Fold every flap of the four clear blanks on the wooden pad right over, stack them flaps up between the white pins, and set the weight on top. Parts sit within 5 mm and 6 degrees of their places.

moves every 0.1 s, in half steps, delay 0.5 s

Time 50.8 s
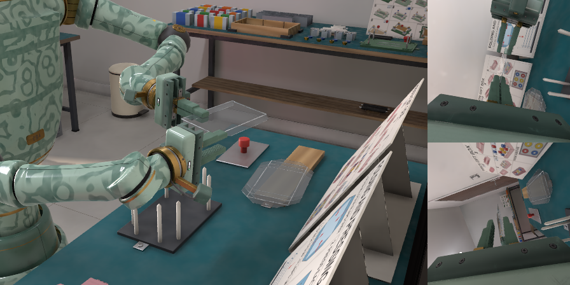C524 R507598466566500575493600506020e401601444 L499595492574509433493600506001e475580598

R503462512
R494466508
R487470515
R481480521
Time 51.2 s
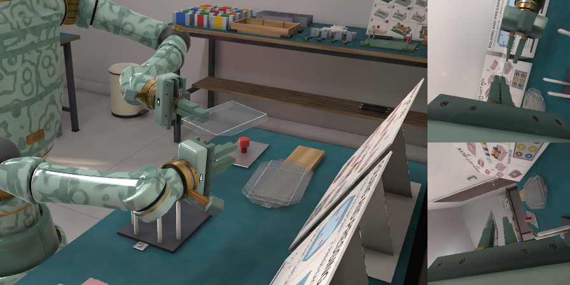C524 R513604473566500575493600506016e406600450 L499595492574509433493600506001e475580598

R477494521
R477502519
R485506513
hold
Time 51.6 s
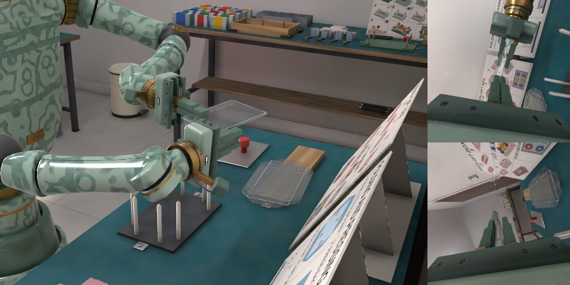C524 R514597476567500574493600506016e406600450 L499595492574508433494600505001e475580598

hold
R498498500500500500484
R498498500
hold
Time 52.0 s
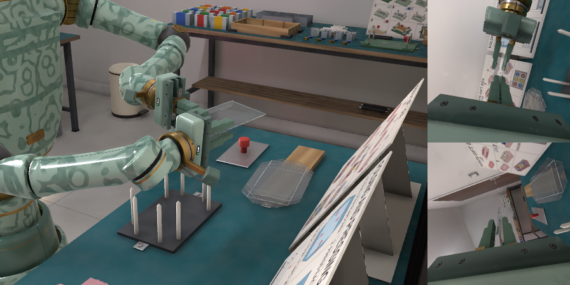C524 R510596480567501574493600506016e402604449 L499595492574509433493600505001e475580598

hold
hold
hold
hold
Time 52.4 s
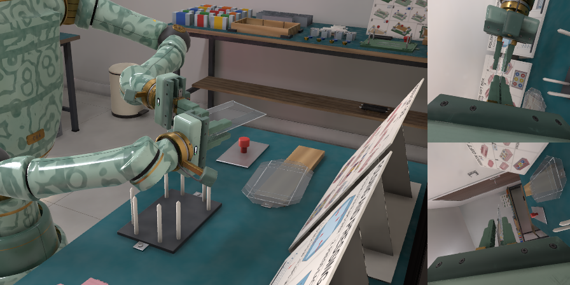C524 R509596481567500574493600506002e401604449 L499595492574509433493600506001e475580598

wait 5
R500500500500500500519
hold
R498498500
hold
R496498494
R484500461
R473502425
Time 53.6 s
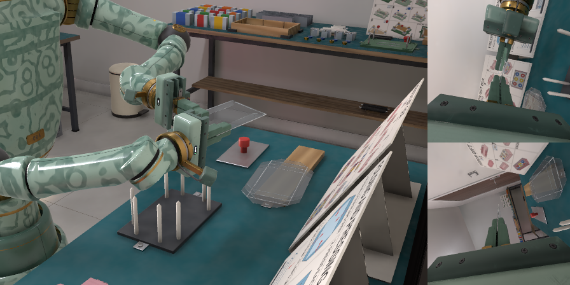C524 R509596481567501574493600506012e401604449 L499595492574509433493600506001e475579598

R469506425
R472512447
R469534485
R461548518
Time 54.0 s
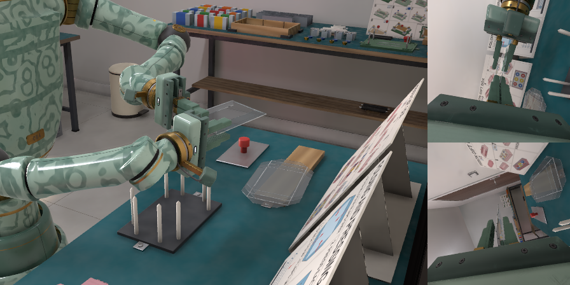C524 R509596480567501574493600506020e401604449 L499595492574509433493600505001e475580598

R458528542
R462494554500500500496
R472474545
R483462525
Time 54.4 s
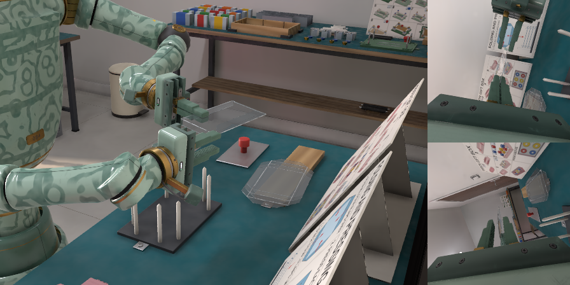C524 R503598466567501574493600506020e396604442 L499595492574509433493600506001e475580598

R497462512
R507464512
R511474518
R517486521
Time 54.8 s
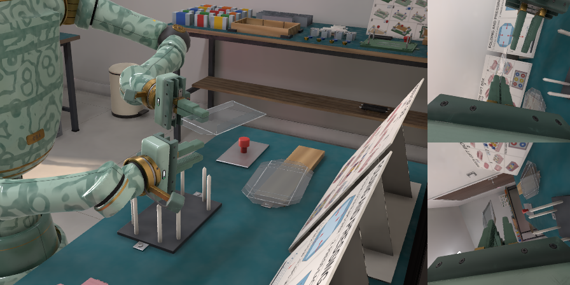C524 R495603473567501574493600505016e387612444 L499595492574509433493600505001e475580598

R523498529
R528506533
R517504523
R504502508
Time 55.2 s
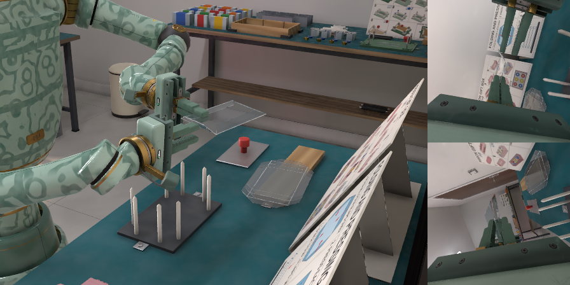C524 R494596478567501574493600505015e386611442 L499595492574509433493600505001e475580598

hold
R498500500500500500484
hold
hold
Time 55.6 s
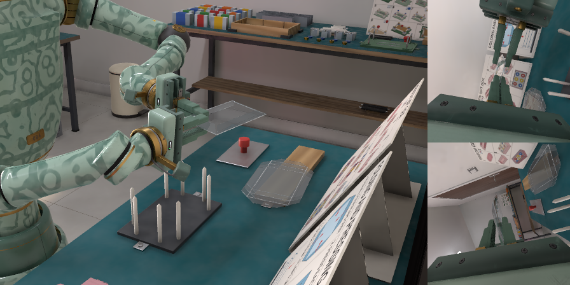C524 R499595483567500574493600506016e391610445 L499595492574509433493600505001e475580598

hold
hold
hold
L500498500500500500529
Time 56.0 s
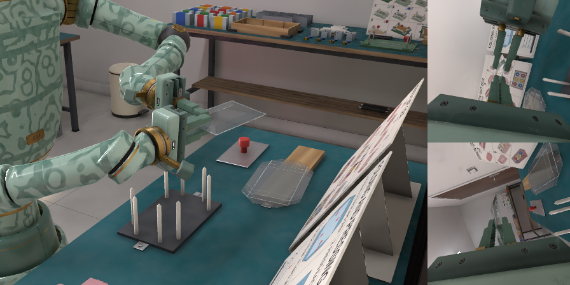C524 R499595484567501574493600506007e392610446 L499595492574509433493600506001e475580598

hold
hold
hold
R492498490 L509498520
R477498473 L528498553e501480554
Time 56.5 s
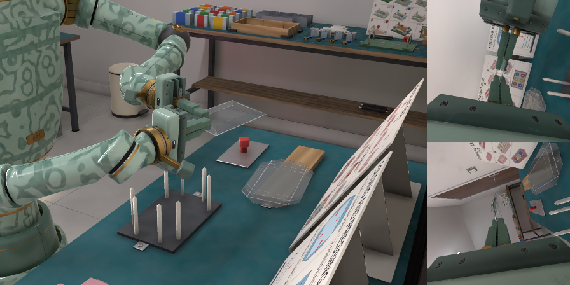C524 R499595484567501574493600505001e392610446 L499595492574509433493600506001e475579598

R460498458 L546498576e498468578
R449498446 L554498586e492466586
R452504452496496500500 L558504583e486472581
R463516472490490502500 L560516575e481482569
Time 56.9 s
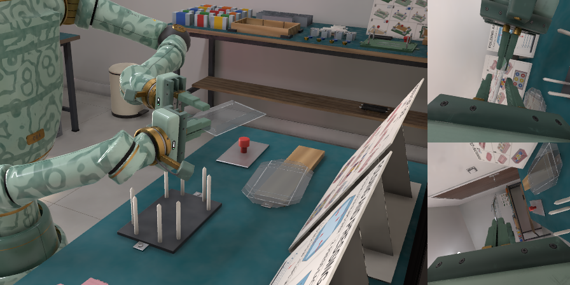C524 R499595484567501574493600506001e392610446 L499595492574509433493600506030e475579598

R473524485486488505500 L548536546502498506500e489494533
R475526489484486505500 L522560501507494516500e503508484
R473526487484486505500 L505572470511490524497
R471526485484486505500 L496574462513488527500
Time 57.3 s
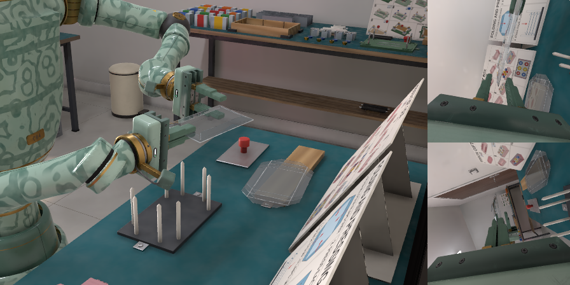C524 R490595474567501574493600505001e385611441 L509595509574509433493600506030e474574613

R471526489482486507500 L494576462513488527500
R473526489482488507500 L496576464513490527500
R473528489484488505500 L496576464513490527497e509512436
R473526487484486505500 L496574464513490527500e507508434
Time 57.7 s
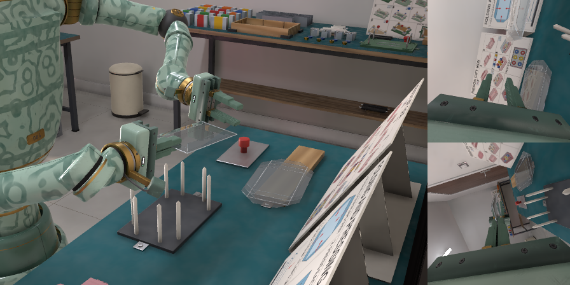C524 R484600471560511579490599494001e381609435 L518605515575517436485599508030e472572620

R479520489488488505500 L497556472511492522500
R490508494 L495524488
L496504498
R498498502498500500500 L498498500
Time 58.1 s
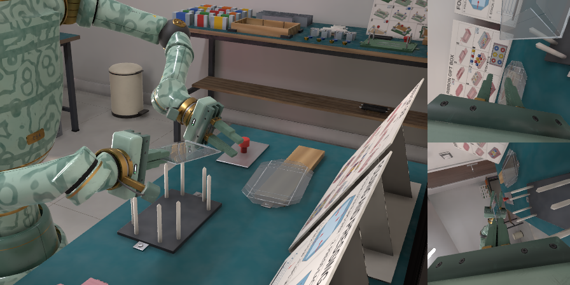C524 R478606468551524582486597480001e379605431 L517622507574538444465592515024e474577607

hold
hold
R500498502
hold
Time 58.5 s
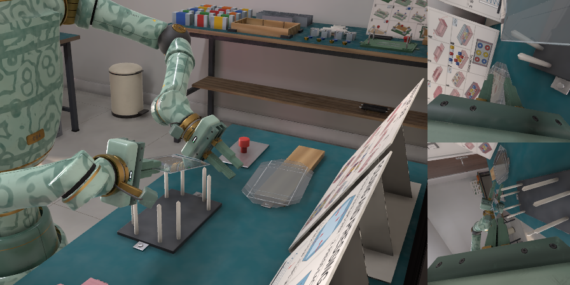C524 R475610466545531584486595473001e379603429 L517631502571549450453586519024e475579597

R500498504 L500498502
hold
L500498502
hold
hold
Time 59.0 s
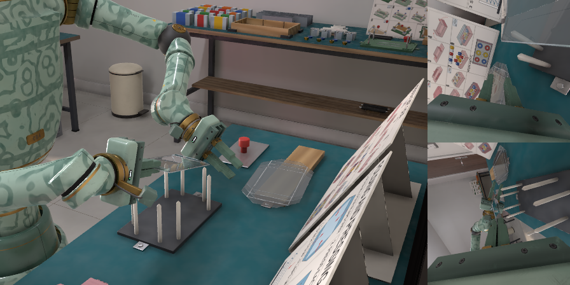C524 R475610466545531583485595472001e379603428 L517631502571549450453586519024e475579597

R500516498 L502524500
R502534496 L504548500
R502550498 L504552500
R500560500 L506540498
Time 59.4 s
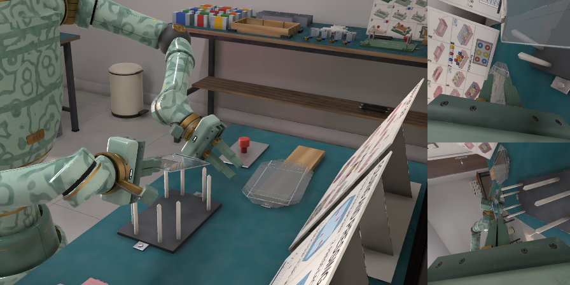C524 R475610467545531583485595472001e379603429 L517631502571549450453586519024e475579597

R498570502 L512524495
R500572502 L520512493
R502562504500500500500 L520506493
R500546504 L514502493
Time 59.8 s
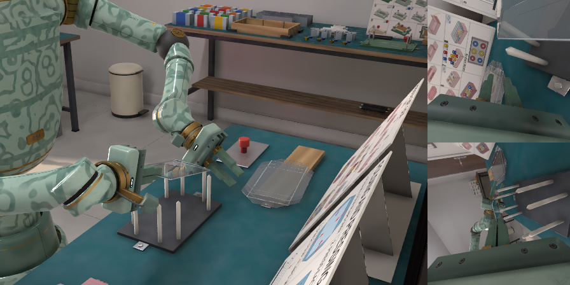C524 R476615466545531583486595472001e379604430 L518638502571549450453586519024e474582596

R500524504 L508500498
hold
hold
R498498500
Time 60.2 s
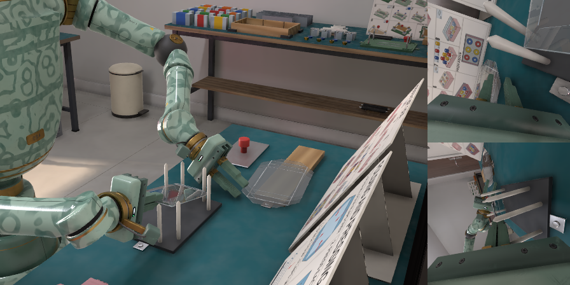C524 R476630466545531584486595473001e380608434 L521643501571549450453586519024e473585593

R498498500500500500519 L498498500
L498492500498500496500e502498502
R500500500500500500527 L498488502496500490500e500502504
L500488502495500488500
R498498500500500500521 L500490500496500490476
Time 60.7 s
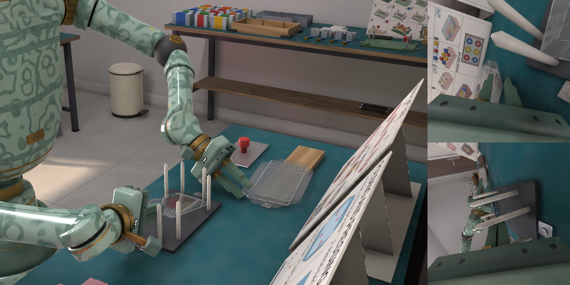C524 R476635467545531584486595473001e381610437 L522643500571549450453586519024e473585592

R498498498
R498498496
R493498488
R487500479
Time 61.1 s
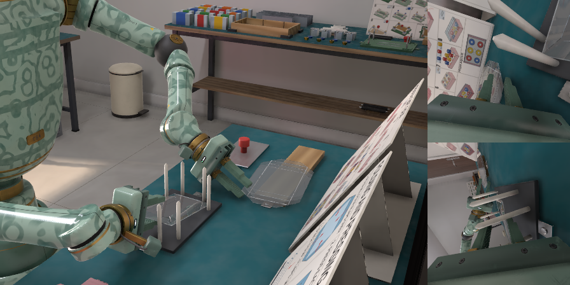C524 R476635467545531584485595473042e381610437 L522642500573546449456588518024e473585592

R481500469
R478498463 L500498502500500498500
R478494459 L500490502495500488500
R478482461500498500493 L500480500491500478500
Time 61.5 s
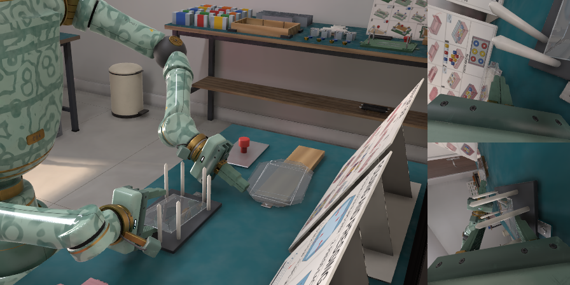C524 R476635466545531584485595473063e381610437 L522641500575542448460590516000e472586593

R485448473 L500470500489500472500
R493414488500500500493 L498462500489500470500
R498402496 L498448502489500474500
R498400500500500500493 L496436502491500478500
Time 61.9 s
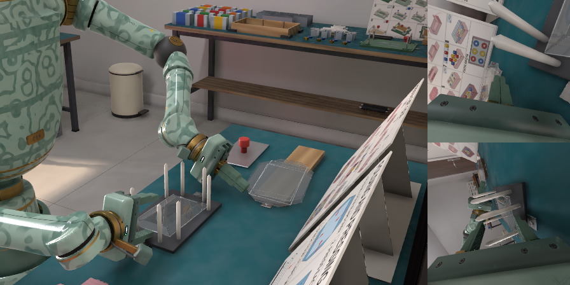C524 R472635460545531583485595473063e378609434 L522641500575542448461591516000e472586593

R504398504498502500500 L482424501493504486500e511476522
R512402507498506502493 L468416501498510494500
R525406517494510504500 L460412502500512498500
R537414526492514506494 L456416500498512500500
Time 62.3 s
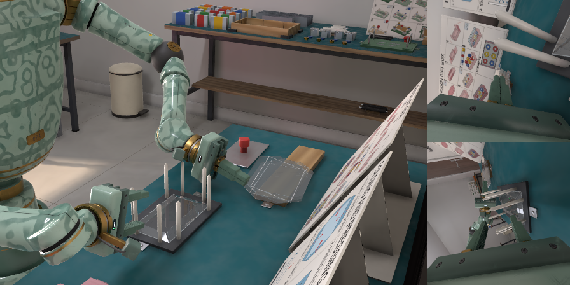C524 R469624454545531584485595472049e375605428 L522635500581523446478597509000e470591594

R548424534490518506500 L446422493498516500500e511462526
R556430537488522509495 L435432487500520498500e511462518
R560434541486524509500 L423446480500524498500e509472512
R556440539486524509500 L415456472500526498500e506482504
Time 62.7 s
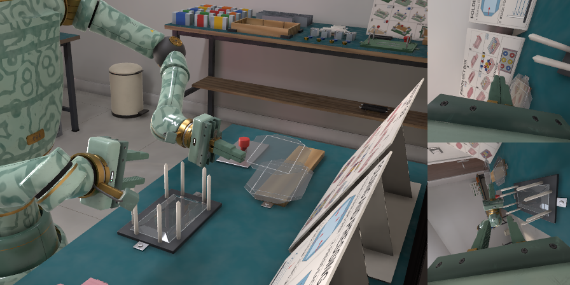C524 R470603455547533582484594471035e375598422 L519619500581513442488599505000e472586599

R535462524492514504500 L411464470500528500500e506486496
R510486508496506500500 L415472470500526500500e506488492
R500500500 L445484481500518498500e504494494
R498498500500500500500 L480494493e500496498
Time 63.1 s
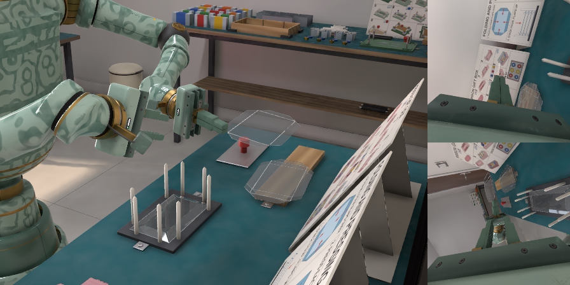C524 R480586461555542573474591467024e383589420 L507603499574512434489599506000e474579605

R500500502
hold
hold
hold
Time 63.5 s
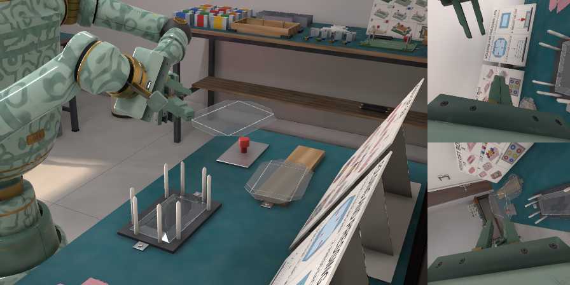C524 R488578467560549563467587465024e391582421 L489595493560512421491599508000e476575605

R498498498 L500498500
R498500498
R498500498
hold
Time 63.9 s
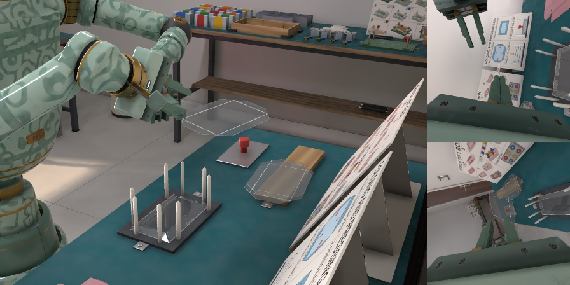C524 R488578467560549563466587465024e391582421 L487594492557511419492599508000e476575605

hold
hold
R502514506512500491500
R507532512523500485500
